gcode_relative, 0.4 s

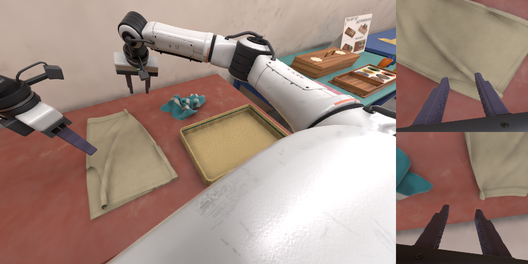R 690 -126 970, 48 9 -87, 25 94 24, 50. L 511 109 958, 4 -7 -100, -88 -48 0, 50. Base. Head -35 50. Camera 133 -44 1290, 53 -37 -77, -57 -82 0

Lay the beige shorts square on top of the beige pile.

T1 G91 G1 X6.3 Y41.1 Z0.0 A-0.2 B0.3 C3.6 S49.9
T2 G91 G1 X-0.8 Y3.5 Z0.0 A0.0 B0.0 C0.5 S49.8
M100 (base) 0.0 0.0 -3.2
